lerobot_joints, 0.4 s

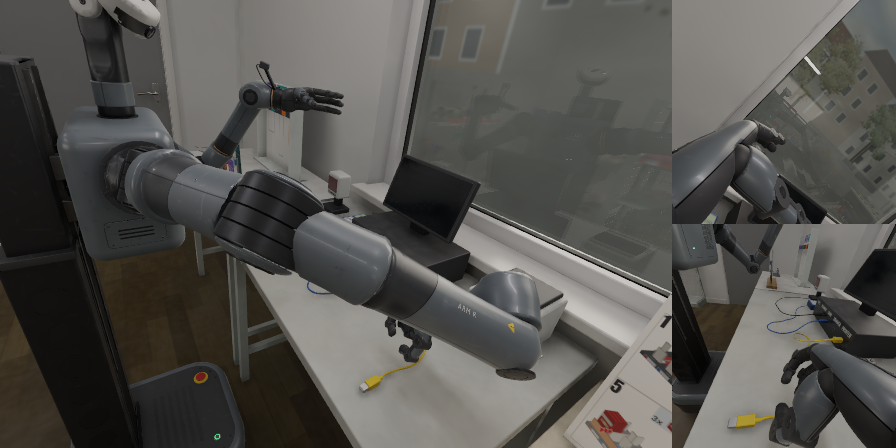R joints 69 95 -106 65 -26 89 87, 413 -490 868, -43 11 -90, 39 92 -7, 14, tips 18 25 107, 26 68 109, 6 44 75, -13 40 67. L joints 33 35 6 121 -127 59 -92, 560 75 1211, 35 -93 -9, -94 -35 -5, 96, tips 17 13 122, 29 -106 123, 6 -107 125, -18 -107 121. Torso joints 563. Base. Camera 55 -782 1316, 50 74 -44, 85 -52 9
{"right_j1.pos": 68.9, "right_j2.pos": 95.0, "right_j3.pos": -106.0, "right_j4.pos": 64.9, "right_j5.pos": -26.4, "right_j6.pos": 88.6, "right_j7.pos": 87.4, "right_grip.pos": 15, "right_thumb_x.pos": 17.6, "right_thumb_y.pos": 25.1, "right_thumb_z.pos": 107.4, "right_index_x.pos": 25.9, "right_index_y.pos": 67.8, "right_index_z.pos": 108.8, "right_middle_x.pos": 5.6, "right_middle_y.pos": 43.7, "right_middle_z.pos": 74.7, "right_ring_x.pos": -13.1, "right_ring_y.pos": 39.9, "right_ring_z.pos": 66.5, "left_j1.pos": 33.1, "left_j2.pos": 35.2, "left_j3.pos": 6.3, "left_j4.pos": 121.0, "left_j5.pos": -126.8, "left_j6.pos": 59.3, "left_j7.pos": -92.0, "left_grip.pos": 100, "left_thumb_x.pos": 16.8, "left_thumb_y.pos": 12.6, "left_thumb_z.pos": 122.0, "left_index_x.pos": 29.1, "left_index_y.pos": -106.0, "left_index_z.pos": 123.5, "left_middle_x.pos": 5.6, "left_middle_y.pos": -106.9, "left_middle_z.pos": 124.6, "left_ring_x.pos": -18.0, "left_ring_y.pos": -107.0, "left_ring_z.pos": 121.0, "t1.pos": 562.7, "forward.pos": 0.0, "left.pos": 0.0, "turn_left.pos": 0.0}

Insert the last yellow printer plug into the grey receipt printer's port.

{"right_j1.pos": 67.9, "right_j2.pos": 95.3, "right_j3.pos": -106.2, "right_j4.pos": 65.8, "right_j5.pos": -26.6, "right_j6.pos": 87.9, "right_j7.pos": 86.0, "right_grip.pos": 15, "right_thumb_x.pos": 17.4, "right_thumb_y.pos": 24.9, "right_thumb_z.pos": 107.2, "right_index_x.pos": 26.0, "right_index_y.pos": 68.1, "right_index_z.pos": 108.9, "right_middle_x.pos": 5.6, "right_middle_y.pos": 43.6, "right_middle_z.pos": 74.4, "right_ring_x.pos": -13.3, "right_ring_y.pos": 40.2, "right_ring_z.pos": 66.1, "left_j1.pos": 33.1, "left_j2.pos": 35.2, "left_j3.pos": 6.3, "left_j4.pos": 121.0, "left_j5.pos": -126.9, "left_j6.pos": 59.3, "left_j7.pos": -92.0, "left_grip.pos": 100, "left_thumb_x.pos": 16.8, "left_thumb_y.pos": 12.6, "left_thumb_z.pos": 122.0, "left_index_x.pos": 29.1, "left_index_y.pos": -105.9, "left_index_z.pos": 123.5, "left_middle_x.pos": 5.6, "left_middle_y.pos": -106.9, "left_middle_z.pos": 124.6, "left_ring_x.pos": -18.0, "left_ring_y.pos": -107.0, "left_ring_z.pos": 121.0, "t1.pos": 562.6, "forward.pos": 0.0, "left.pos": 0.0, "turn_left.pos": 0.0}
